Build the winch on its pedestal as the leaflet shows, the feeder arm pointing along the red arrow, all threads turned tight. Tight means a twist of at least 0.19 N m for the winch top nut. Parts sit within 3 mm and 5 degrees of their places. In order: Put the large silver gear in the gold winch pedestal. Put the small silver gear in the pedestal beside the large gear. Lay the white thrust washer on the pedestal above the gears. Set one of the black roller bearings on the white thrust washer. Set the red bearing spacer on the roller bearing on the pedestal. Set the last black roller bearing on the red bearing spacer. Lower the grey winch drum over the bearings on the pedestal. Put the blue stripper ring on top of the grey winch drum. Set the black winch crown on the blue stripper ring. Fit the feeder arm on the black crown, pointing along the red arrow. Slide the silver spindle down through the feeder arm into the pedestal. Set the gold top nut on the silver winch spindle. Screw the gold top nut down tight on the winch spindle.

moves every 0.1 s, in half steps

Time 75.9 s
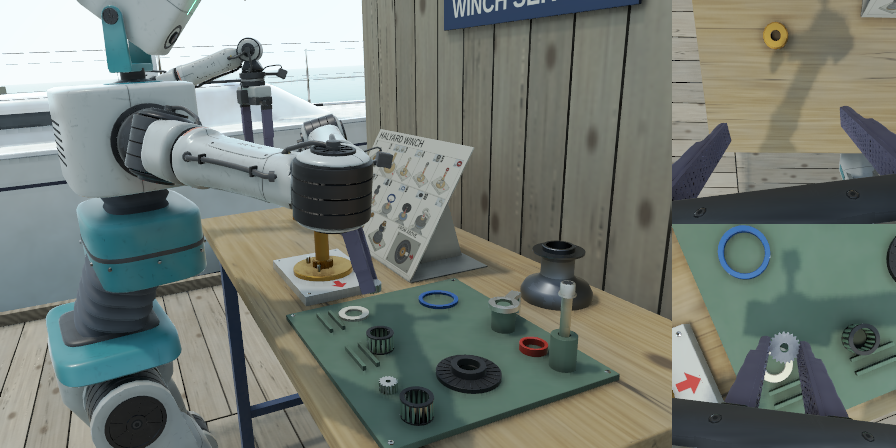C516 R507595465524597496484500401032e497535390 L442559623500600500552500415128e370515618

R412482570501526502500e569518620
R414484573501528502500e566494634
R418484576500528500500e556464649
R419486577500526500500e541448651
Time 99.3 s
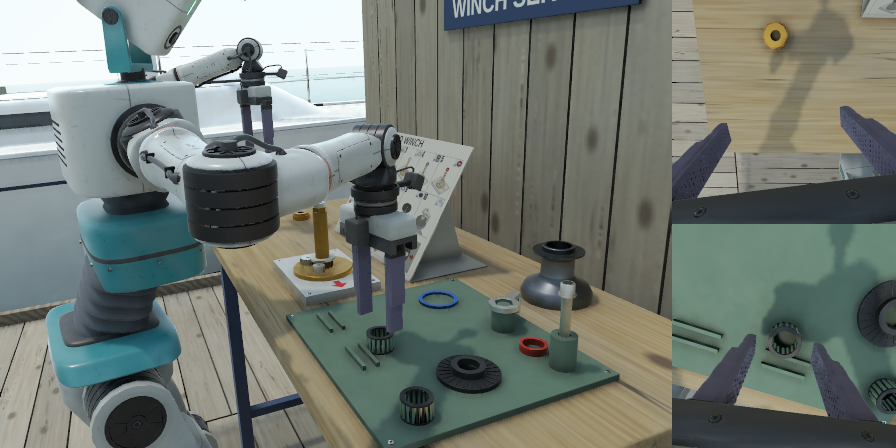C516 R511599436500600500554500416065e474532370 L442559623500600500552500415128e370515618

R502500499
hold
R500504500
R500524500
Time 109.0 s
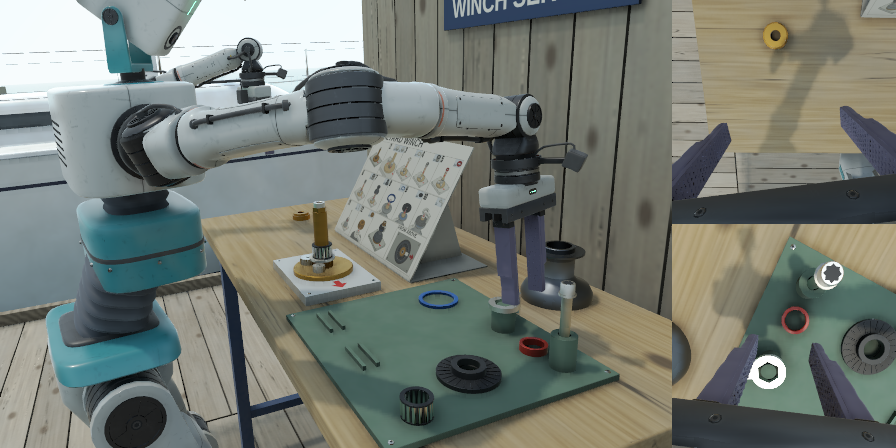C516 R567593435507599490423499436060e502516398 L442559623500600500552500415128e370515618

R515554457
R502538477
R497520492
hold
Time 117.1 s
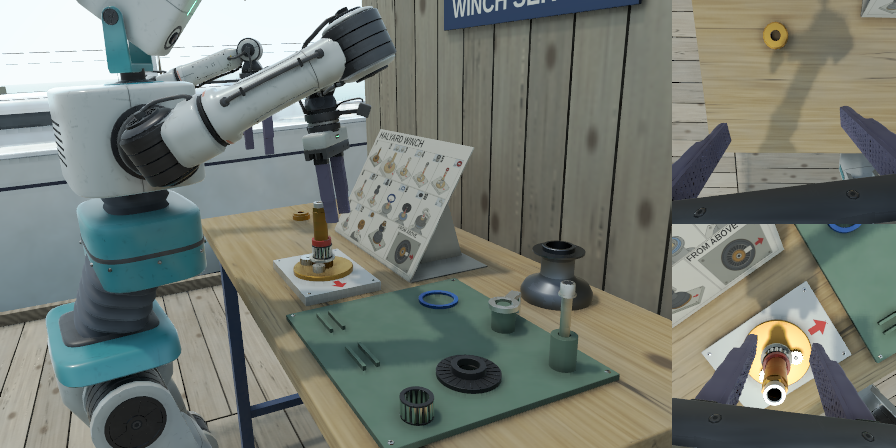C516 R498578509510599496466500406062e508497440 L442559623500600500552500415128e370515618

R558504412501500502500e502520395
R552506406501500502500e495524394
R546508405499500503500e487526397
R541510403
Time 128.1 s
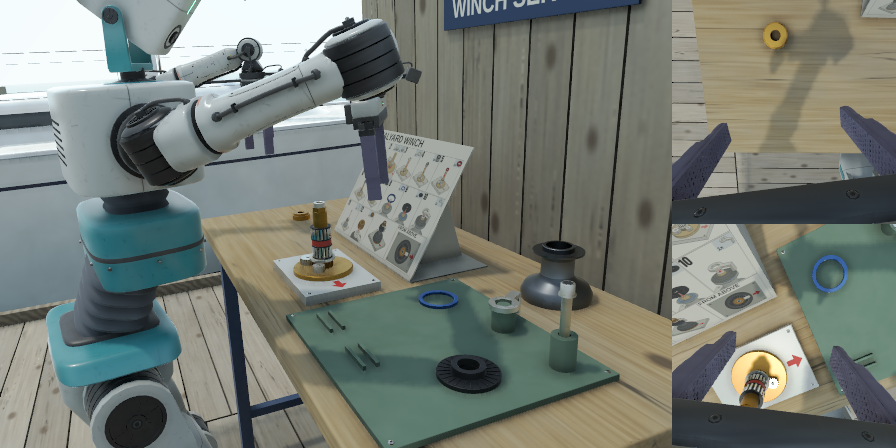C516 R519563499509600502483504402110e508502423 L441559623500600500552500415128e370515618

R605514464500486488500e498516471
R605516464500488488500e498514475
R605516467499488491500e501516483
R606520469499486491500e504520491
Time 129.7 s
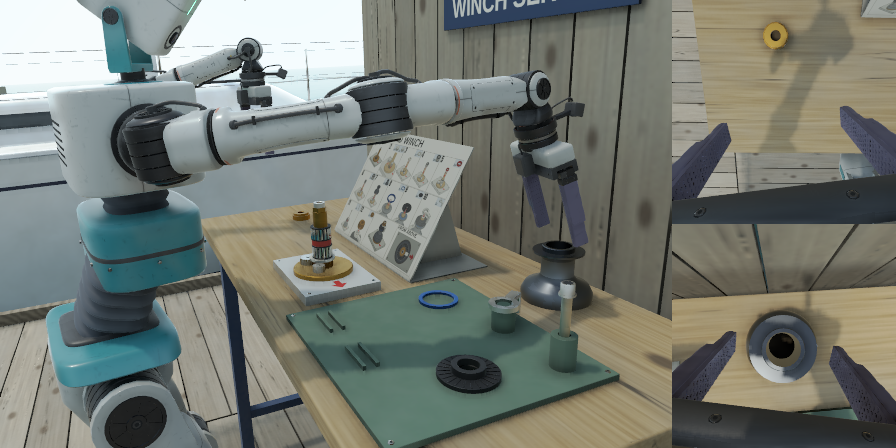C516 R597582482530595506518500402110e513519437 L442559623500600500552500415128e370515618

R500500504499500498500
hold
R501502502
R503520498
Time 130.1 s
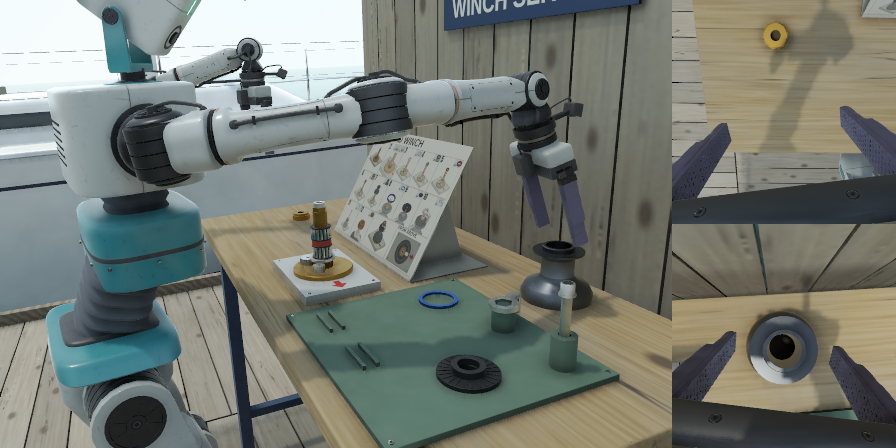C516 R597583482530595505518500402110e513519438 L441559623500600500552500415128e370515618

R503540498
R503548498
R502544499
R498532501
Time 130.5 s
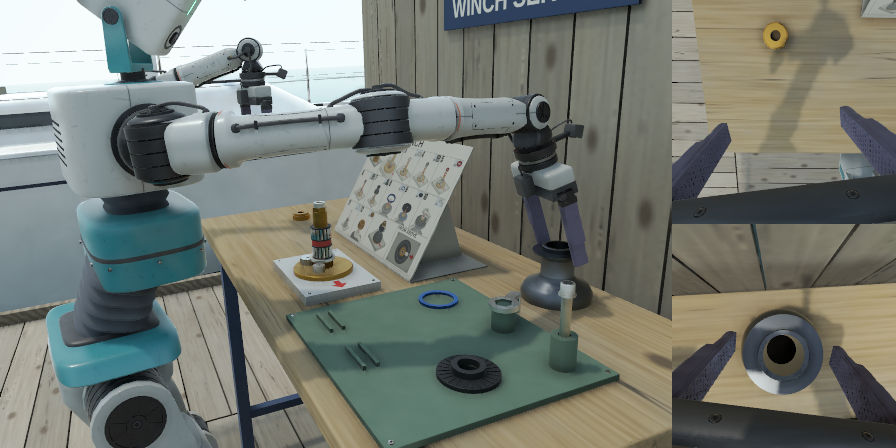C516 R598592481530595505518500402110e514524438 L442559623500600500552500415128e370515618

R500520500
R500510500
hold
hold
R500500500
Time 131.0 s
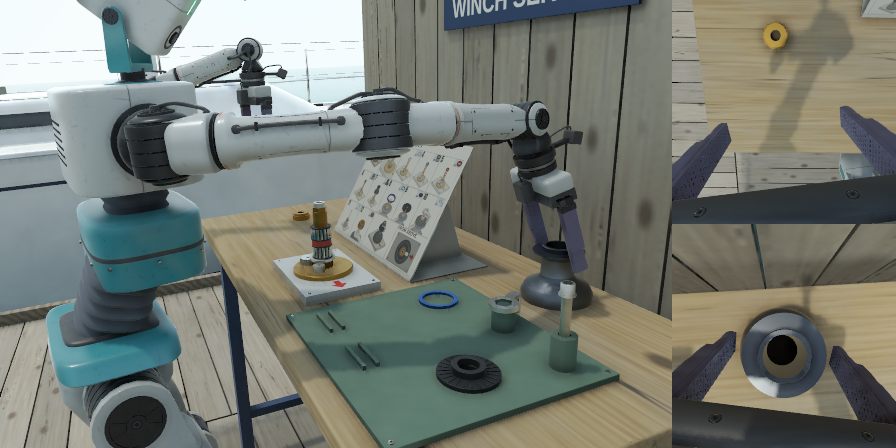C516 R598594481530595505518500402110e514525438 L441559623500600500552500415128e370515618

R500500500500500500471
hold
hold
hold
hold
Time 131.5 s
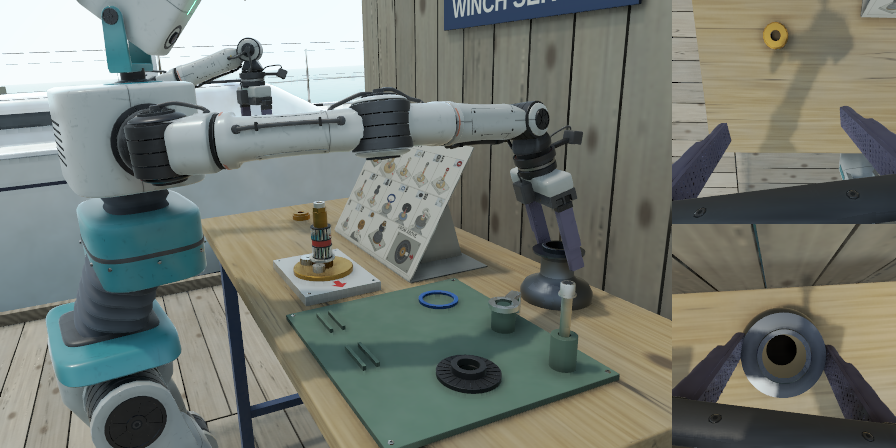C516 R598594481530595505518500402090e514525438 L442559623500600500552500415128e370515618

hold
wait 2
R491472494
R479442489
R458416493
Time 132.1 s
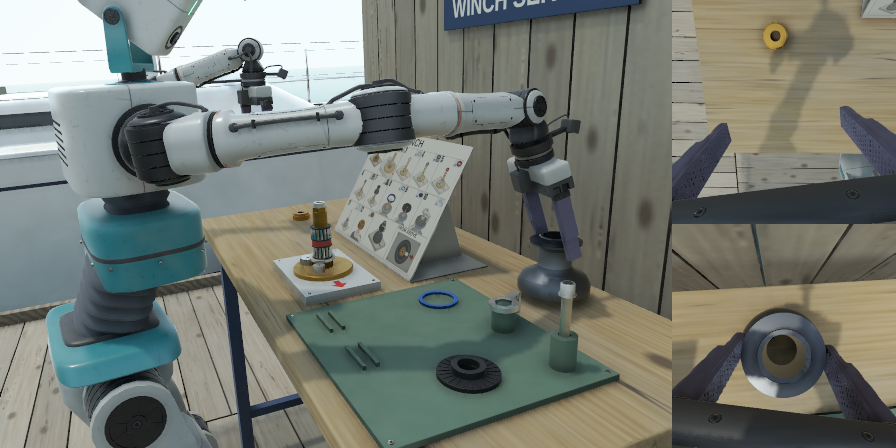C516 R595587480530595505518500402090e514522434 L442559623500600500552500415128e370515618

R436408500
R421412505
R415420511e481454448
R411426516
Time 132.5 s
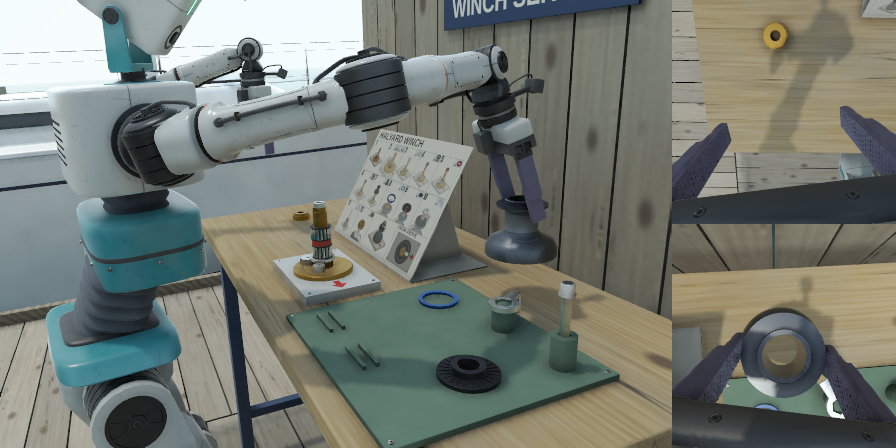C516 R578569482531595505518500402090e510512421 L442558623500600500552500415128e370515618

R407430521
R405434522
R405436525
R404440528
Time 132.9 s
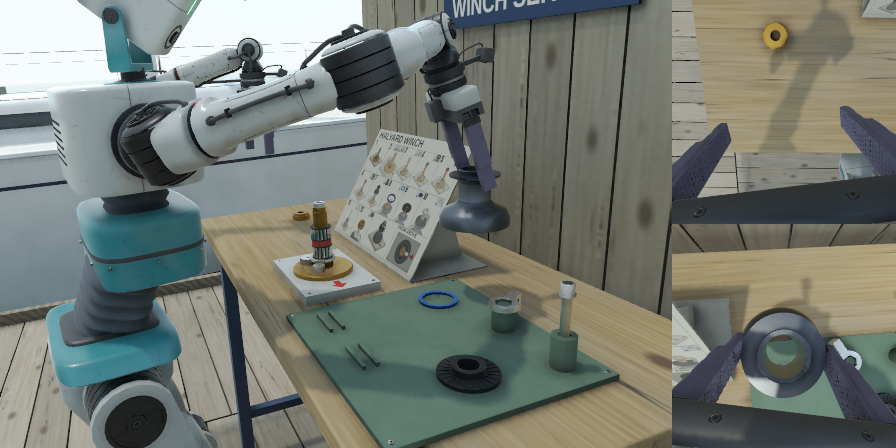C516 R557556486531595505518500402090e507506415 L442559623500600500552500415128e370515618

R400442530
R399444531
R400448532e489462512
R398452534e488460519
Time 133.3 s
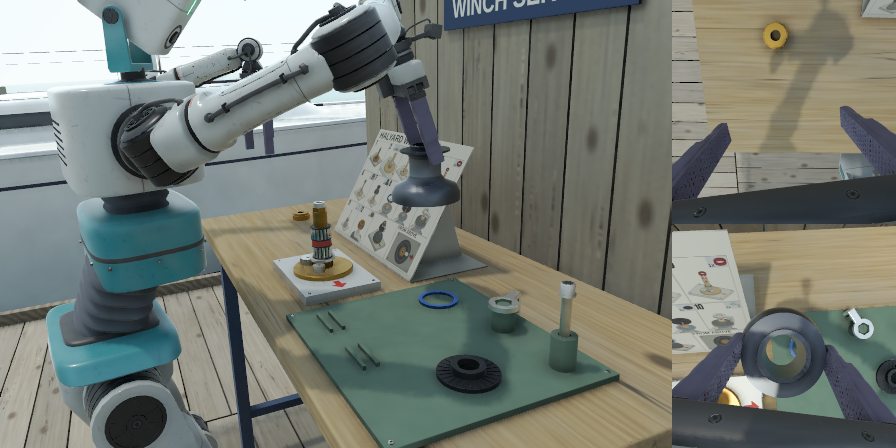C516 R536545493531595505518500402090e505499416 L442559623500600500552500415128e370515618

R396456535e489462528
R396460537e489462535
R395464540e488458541
R395472543e488458548
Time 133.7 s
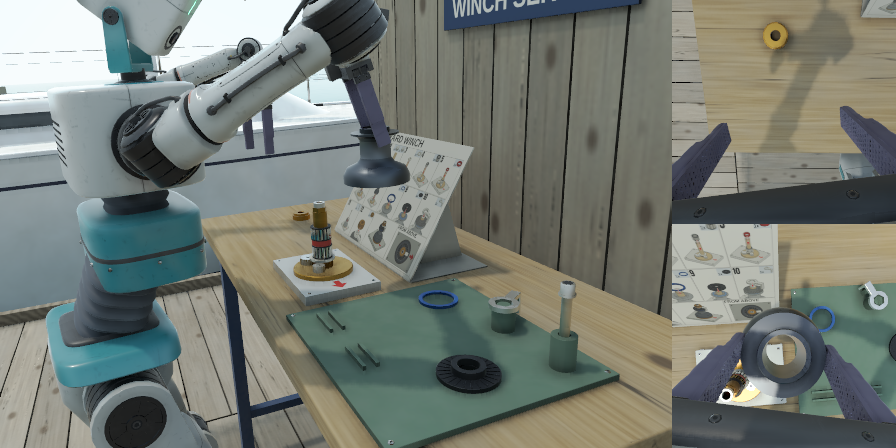C516 R514538501531595505518499402090e503490423 L442558623500600500552500415128e370515618

R394480546e485460555
R395496547e485464562
R402514550e483470567
R422540549e491486565
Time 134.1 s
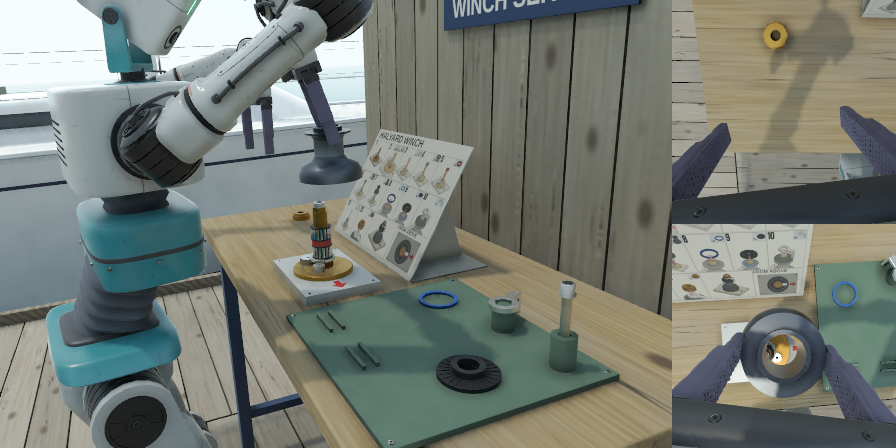C516 R492539511531595505518499402090e499483436 L441559623500600500552500415128e370515618

R448566542e500504559
R475580528e510518541
R491580513e515524524
R499564503
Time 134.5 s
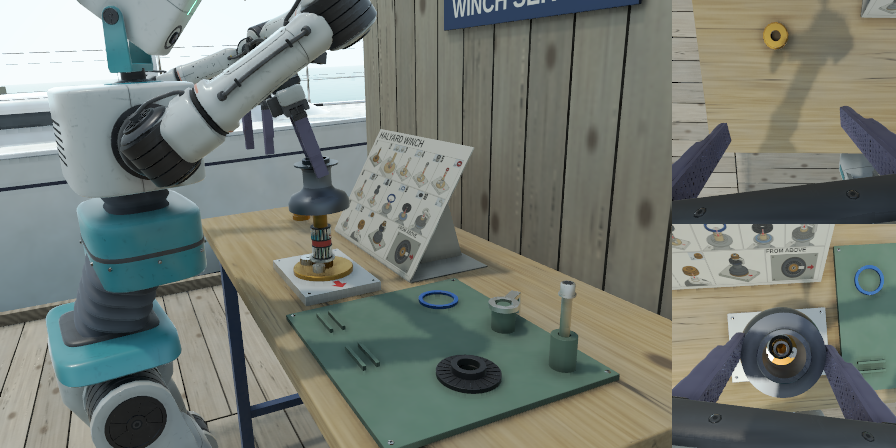C516 R488556516531595505518500402090e501485446 L442558623500600500552500415128e370515618

R500542500500500500500
R500520500
hold
hold
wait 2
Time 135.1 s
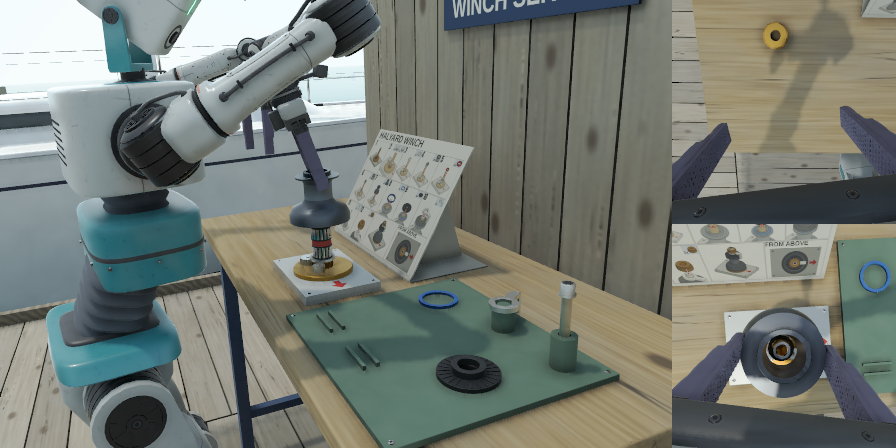C516 R488561516530595505518500402090e502488447 L442559623500600500552500415128e370515618

R500510500
R500526500
R499532498
R497530499
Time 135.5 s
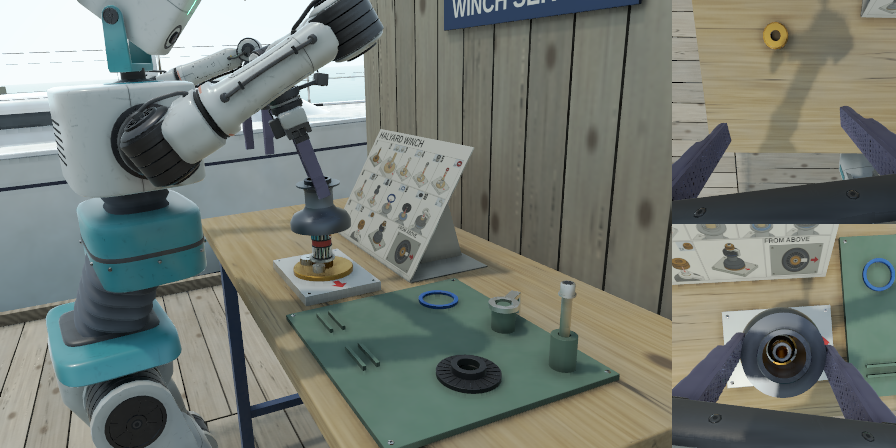C516 R488566516531595505518500402090e503490448 L442559623500600500552500415128e370515618

R498530501
R500534500
R499544498
R499552498e506518513
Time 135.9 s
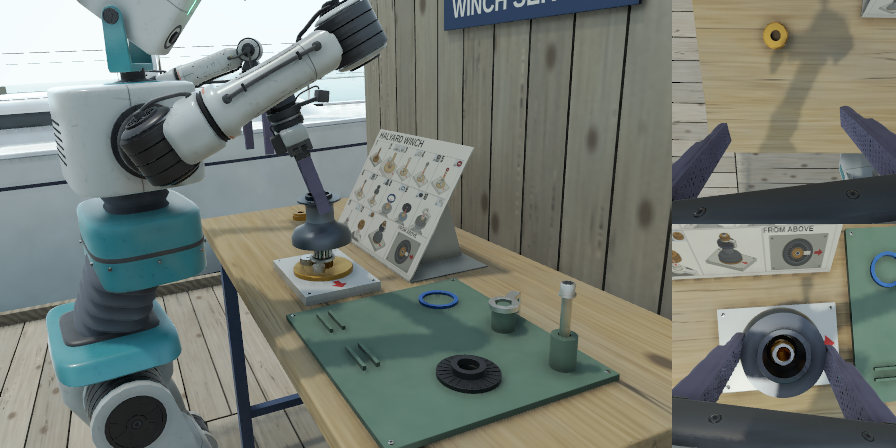C516 R488574516531595505518500402090e505494450 L442559623500600500552500415128e370515618

R498550501e505518516
R498544501e506518513
R499534498e503516512
R499522498e503510508
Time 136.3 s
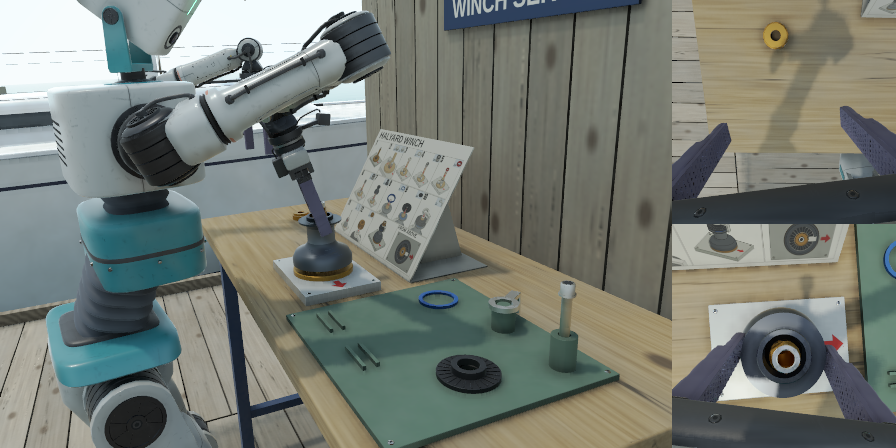C516 R488585516531595505518500402090e506498453 L442559623500600500552500415128e370515618

R497510499
hold
R500498500
R500498500
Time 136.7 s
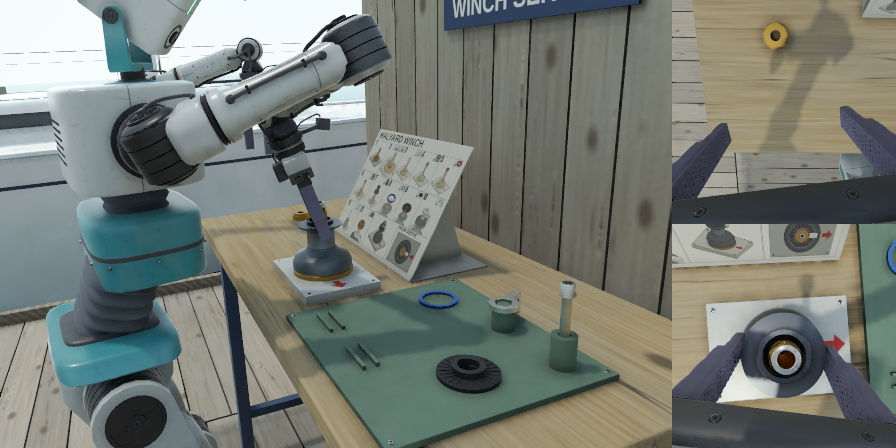C516 R488586516531595505518500402090e507499453 L442559623500600500552500415128e370515618

R500500500500500500512
hold
hold
hold
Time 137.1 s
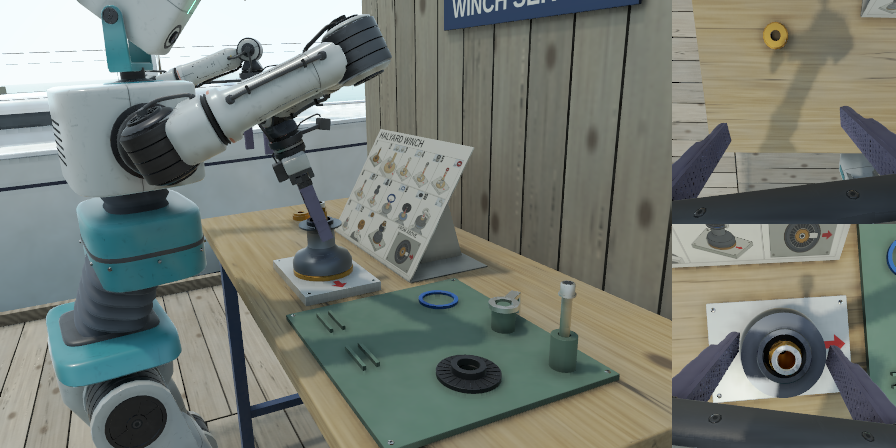C516 R488586516531595505518500402102e507499453 L441559623500600500552500415128e370515618

hold
hold
R500478500
R503458501
R512450504499500503500
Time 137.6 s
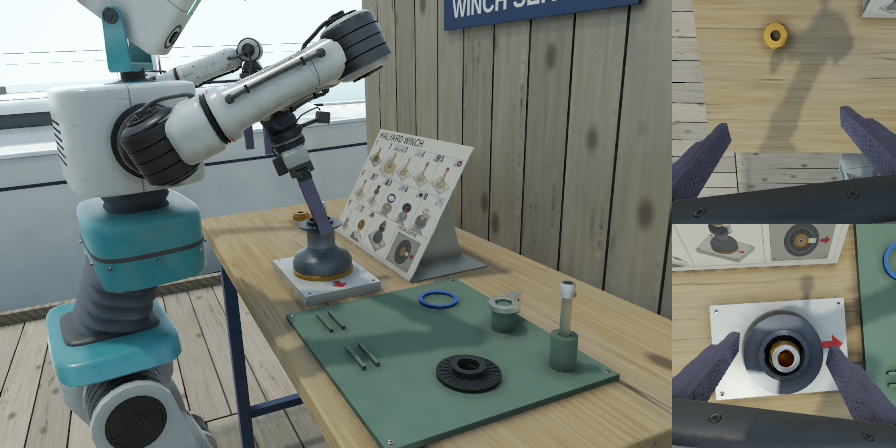C516 R488582516531595505518500402102e506497452 L441559623500600500552500415128e370515618

R524456504
R551464494499500506500
R574476479498500508500
R586490464498500511500
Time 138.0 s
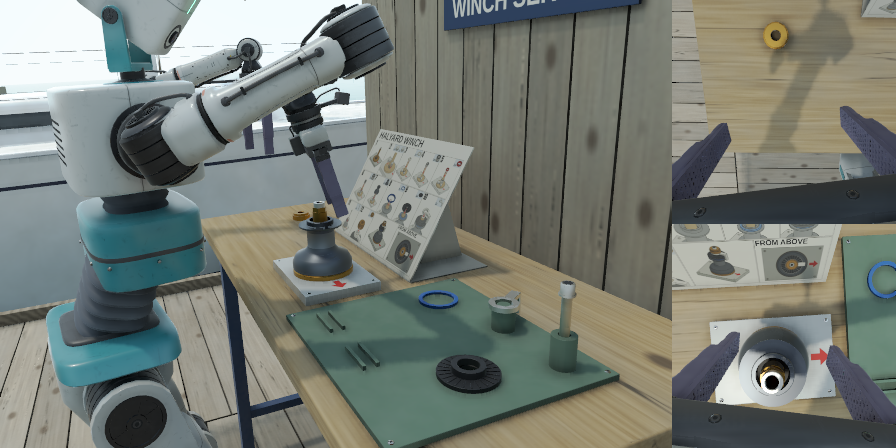C516 R498574515526596505518500402102e507497442 L441559623500600500552500415128e370515618

R589504453498500511500
R586514448498500511500e506526427
R583522445499500510500
R580528443498500508500
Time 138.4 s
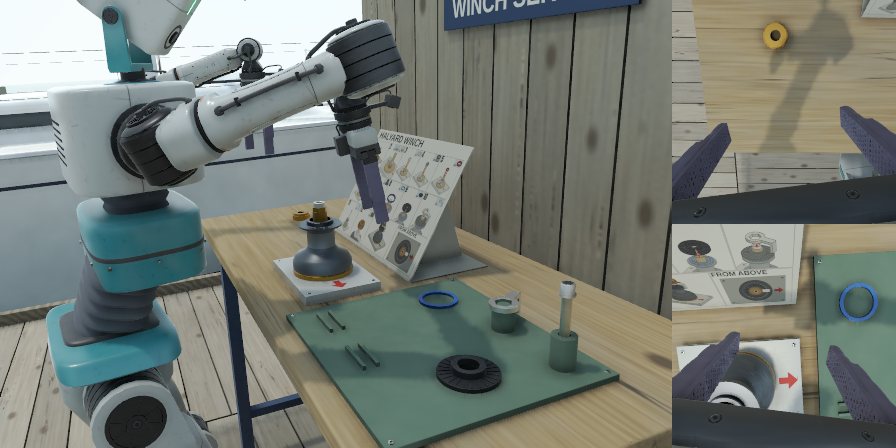C516 R517576504517598504518500402102e509503427 L441559623500600500552500415128e370515618

R576534440496502509500
R571538441496502509500
R566546439498500511500
R560556438499500510500
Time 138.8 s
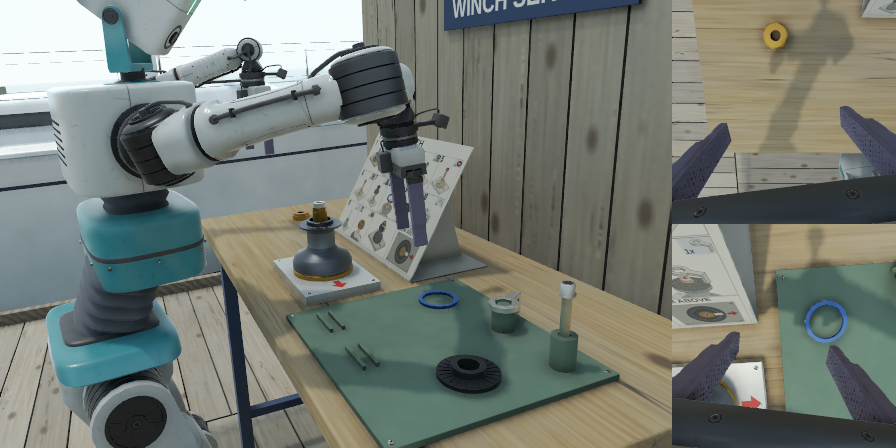C516 R532585491509600502518500402102e509511417 L441559623500600500552500415128e370515618

R553562441498500508500e497528473
R537568446498500508500e498522482
R521568454498500508500e498528482
R507554470499500506500e499524487
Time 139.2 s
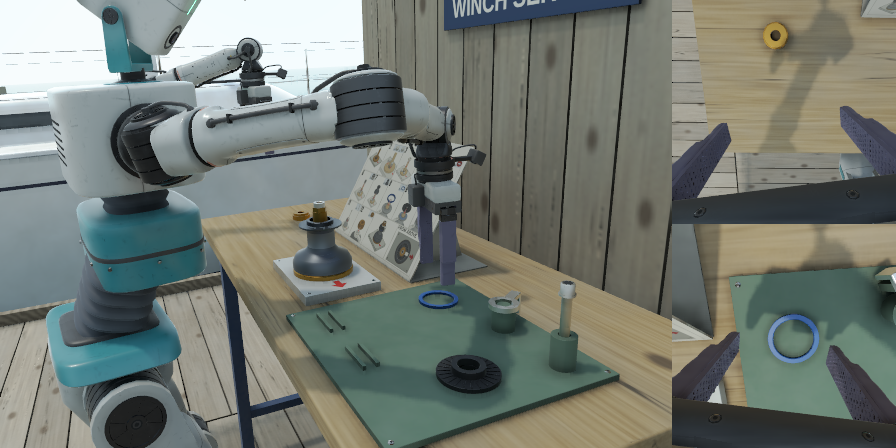C516 R541599479501600500518500402102e508518411 L441559623500600500552500415128e370515618

R499534484
R498516494
R499506498
hold
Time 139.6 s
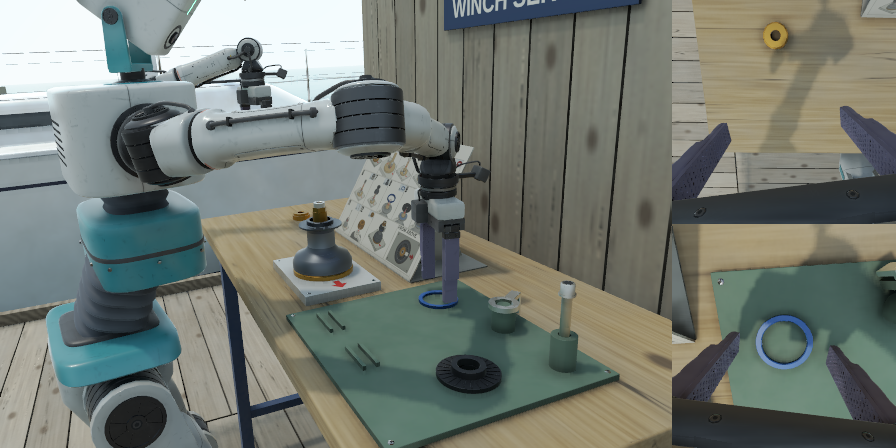C516 R541604476501600500518500402102e508519410 L441558623500600500552500415128e370515618

R498500501498500501500
hold
R500500500500500500500
R500502500500500500489
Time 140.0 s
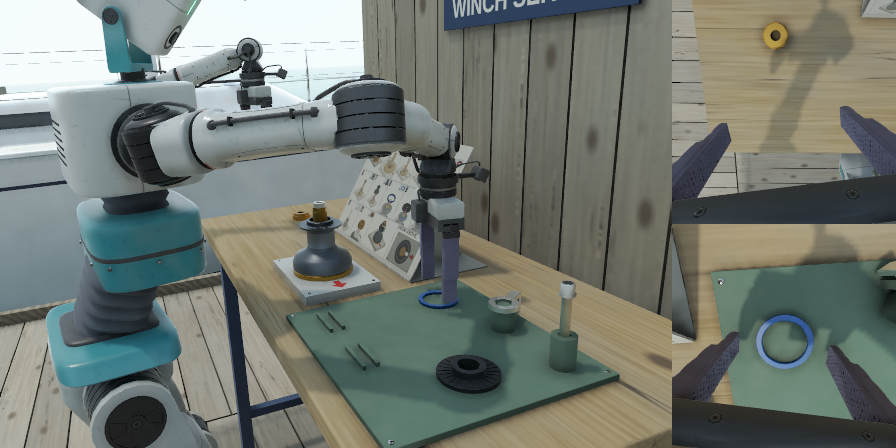C516 R541604477500600500518500402102e508519411 L442559623500600500552500415128e370515618

R502514499
R502526499
R499526498
R499520498
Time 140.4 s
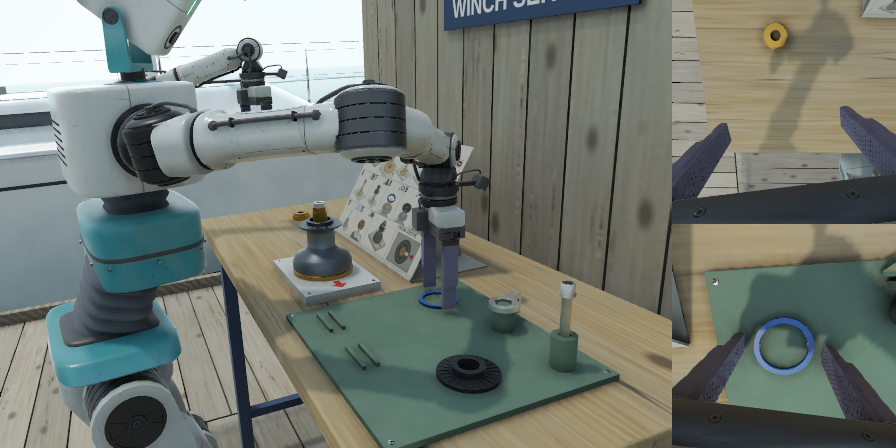C516 R541608476500600499518500402091e509521411 L442559623500600500552500415128e370515618

R500510500
hold
hold
R500500500502500499471
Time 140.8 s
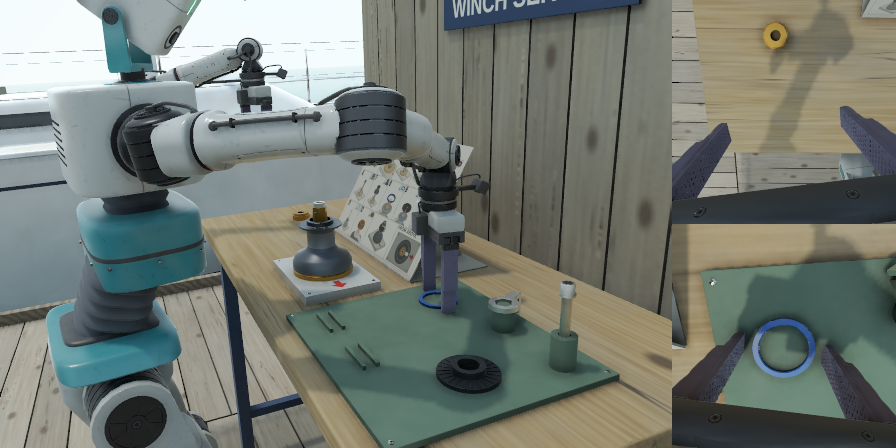C516 R541610476500600500518500402091e509522412 L441559623500600500552500415128e370515618

hold
R500500500500500500500
hold
hold
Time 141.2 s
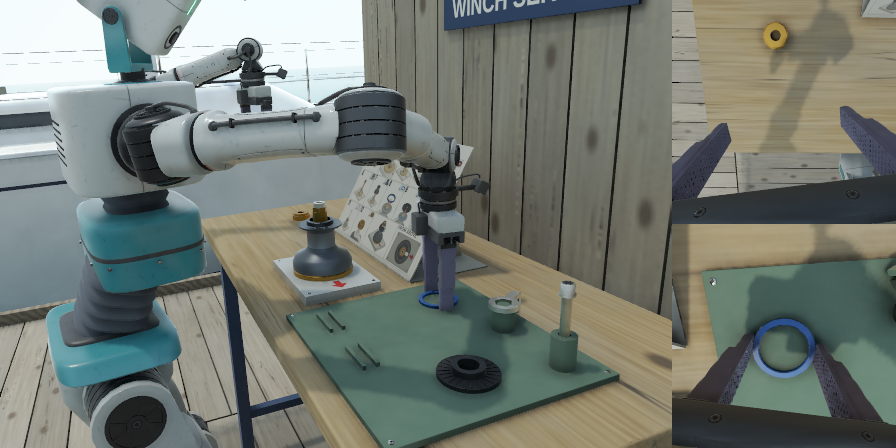C516 R541610476500600500518500402070e509522411 L442559623500600500552500415128e370515618

hold
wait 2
R503480508
R502460518
R490440532
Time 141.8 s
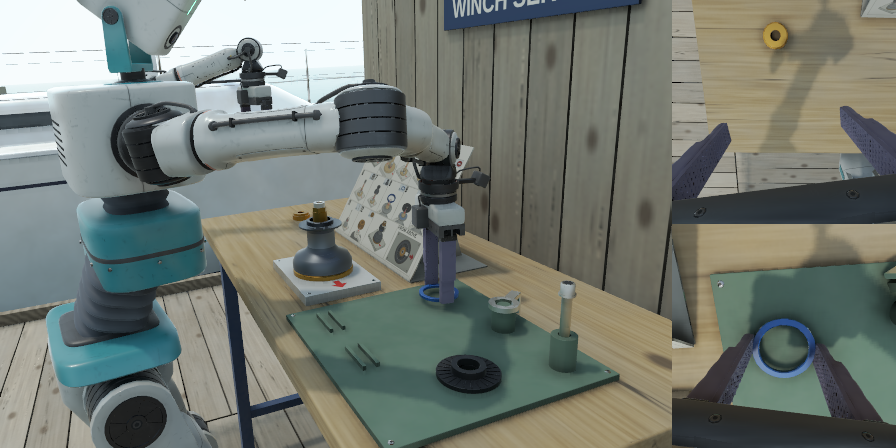C516 R541606478500600500518500402070e509520412 L442558623500600500552500415128e370515618

R477428545
R465422553e503460531
R453426553
R448430552
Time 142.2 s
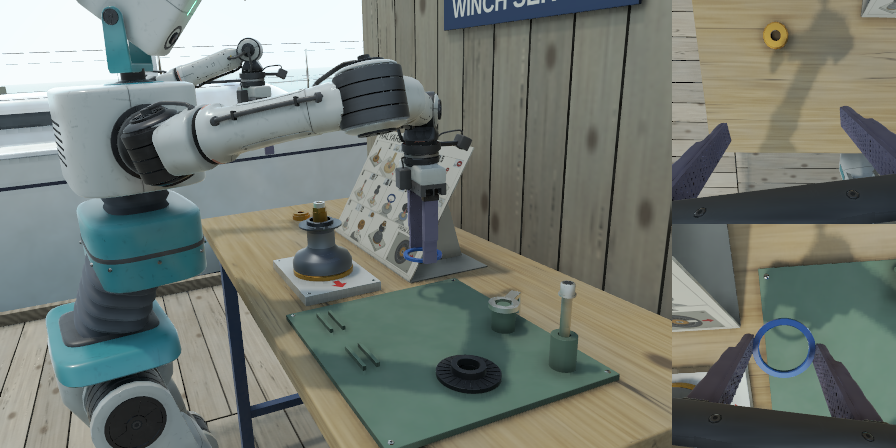C516 R534590489501600500518500402070e510513418 L441559623500600500552500415128e370515618

R443432552
R439434550
R435436551
R432440550
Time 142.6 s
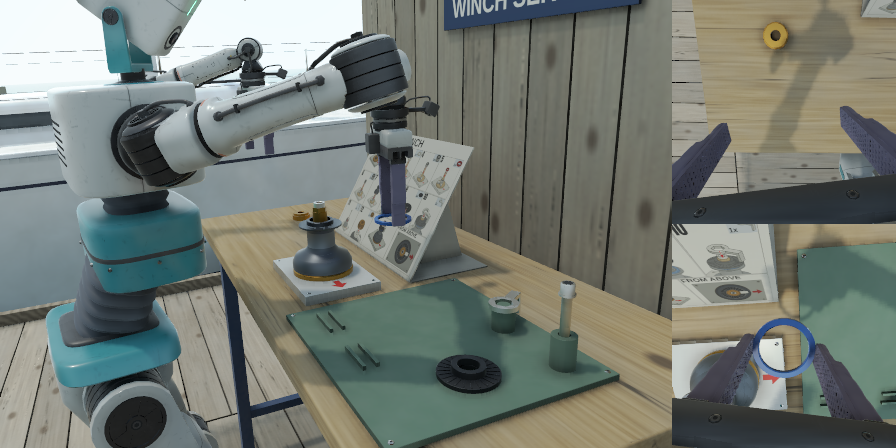C516 R521575500501600500518500402070e510506426 L442559623500600500552500415128e370515618

R429444549e492460543
R425448550
R422454549
R417464545
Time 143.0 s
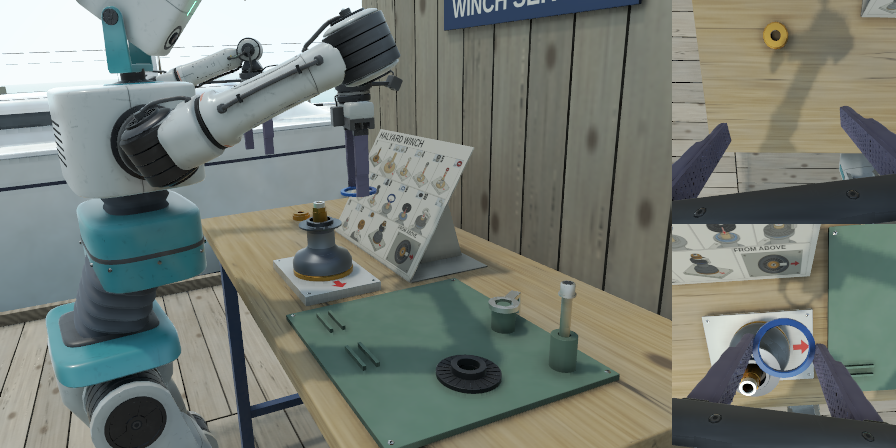C516 R505564511501600500518500402070e508498436 L441559623500600500552500415128e370515618

R415478537
R425506524
R440532510e497496518
R465550501e503506508
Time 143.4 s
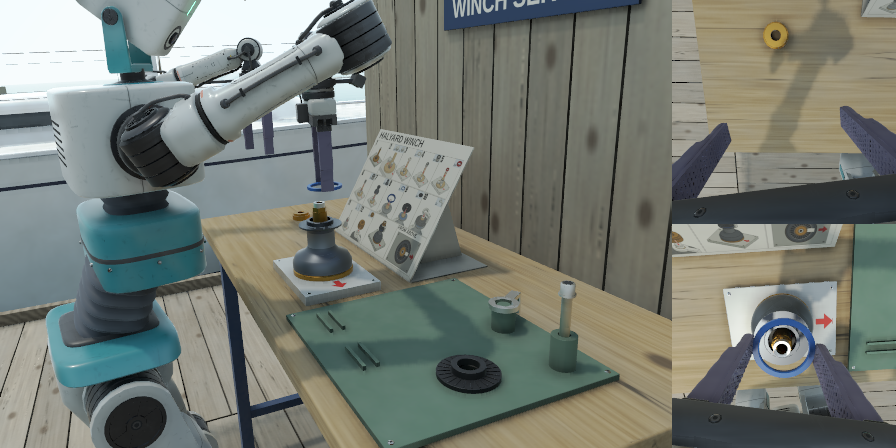C516 R488564516501600500518500402070e506494444 L441559623500600500552500415128e370515618

R485556495
R495552496
R500540500
R502522499
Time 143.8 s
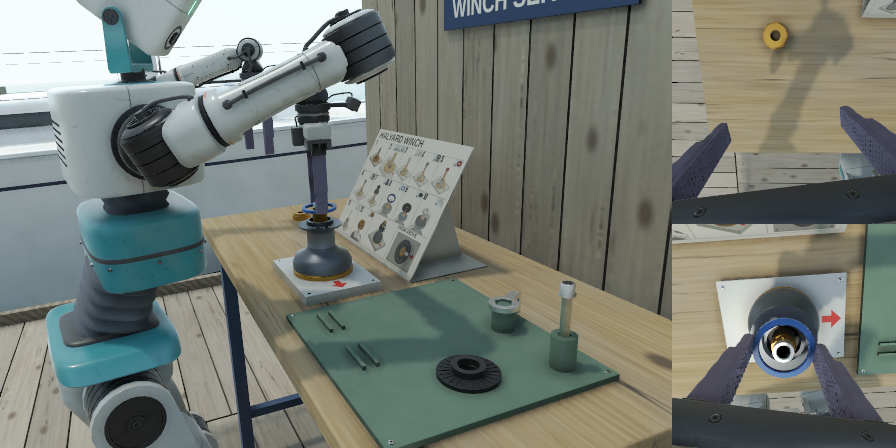C516 R486575516500600500518500402070e508498444 L442559623500600500552500415128e370515618

hold
R500500500
hold
R501502502
R501508502
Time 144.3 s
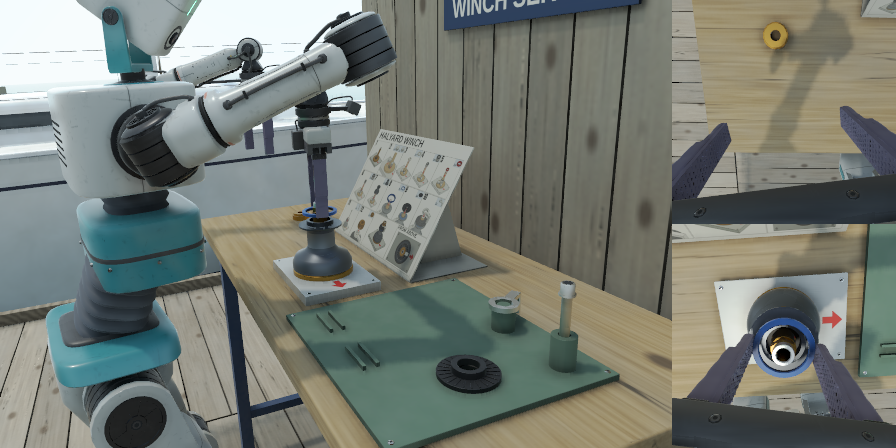C516 R486576516500600500518500402070e508499445 L441559623500600500552500415128e370515618

R498514501
R498516501
R500518500
R500518500
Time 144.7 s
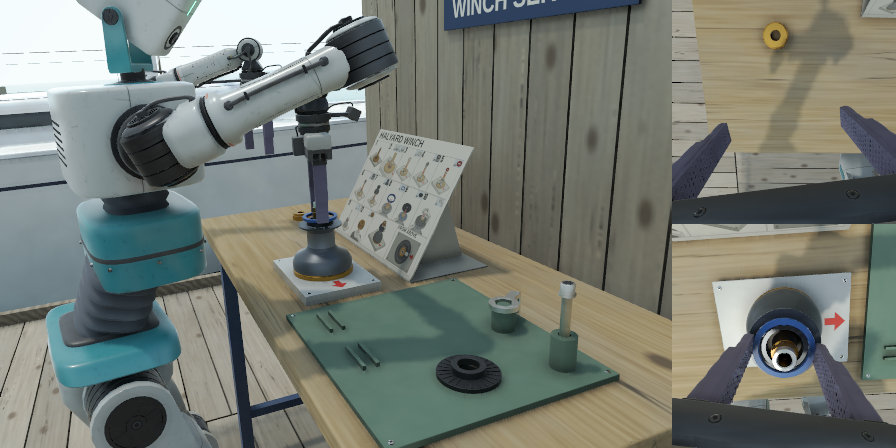C516 R486579516500600500518500402070e508500445 L441559623500600500552500415128e370515618

R500516500
R500510500
R500504500
hold
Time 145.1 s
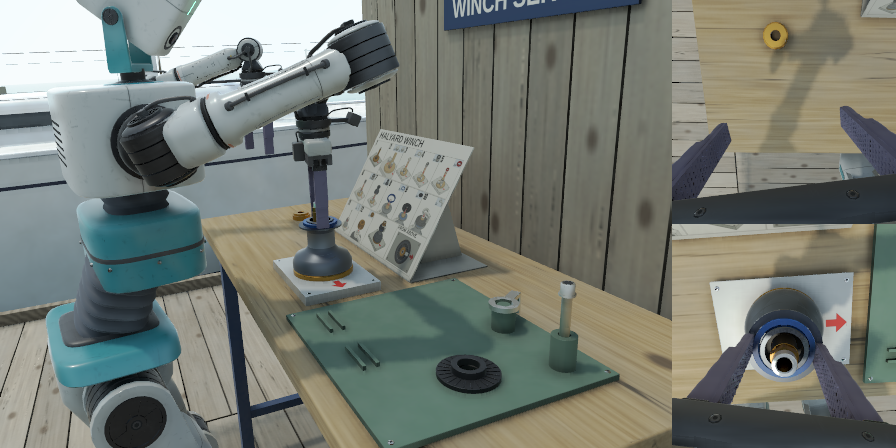C516 R486581516501600500518500402070e509501446 L441558623500600500552500415128e370515618

hold
R500502500500500500512
hold
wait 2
R500500500
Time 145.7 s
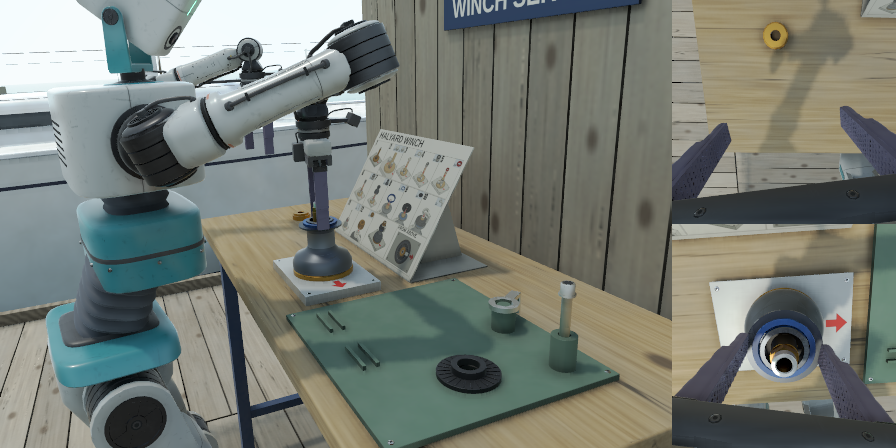C516 R486582516501600500518500402082e509501446 L441559623500600500552500415128e370515618

hold
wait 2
R500476500500500500527
R502450499
R503424493e488466481
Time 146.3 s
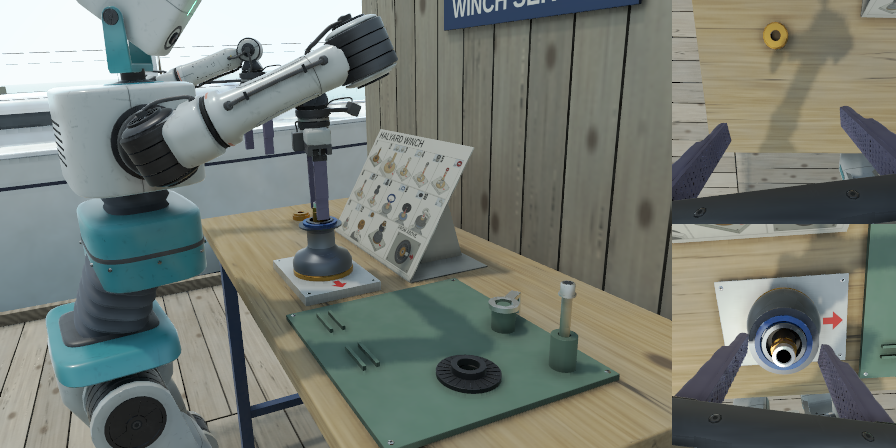C516 R487574516501600500518500402092e508499445 L442559623500600500552500415128e370515618

R510410482e485460469
R521420458
R535444435
R545472417
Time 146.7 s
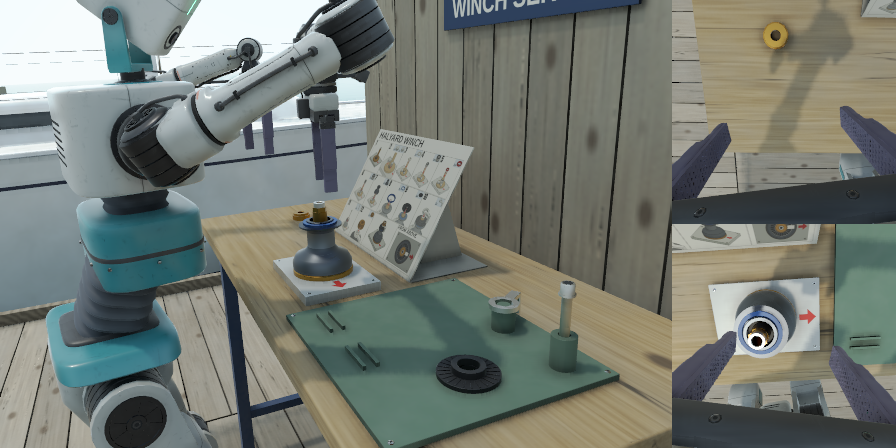C516 R492559505501600501518501402109e506494433 L441559623500600500552500415128e370515618

R549494410
R548512408e491528404
R548522408e486534407
R548530411e483542409
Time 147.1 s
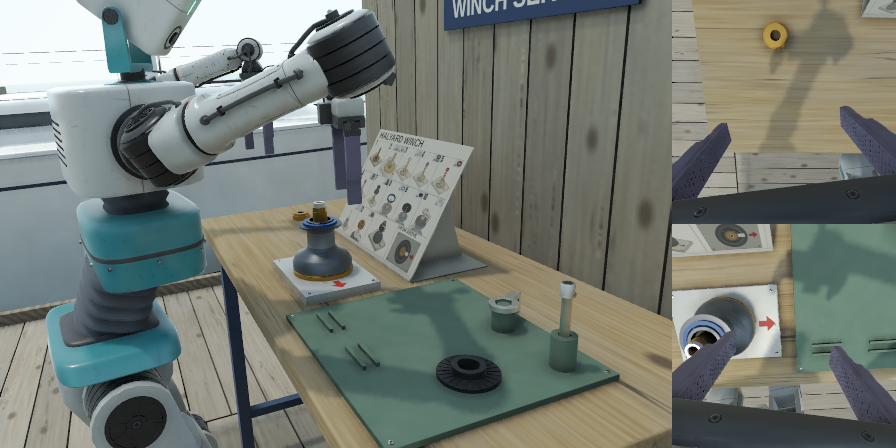C516 R503562485500600501518501402109e504501412 L441559623500600500552500415128e370515618

R548536411e478544417
R547538413
R547540413
R547542413
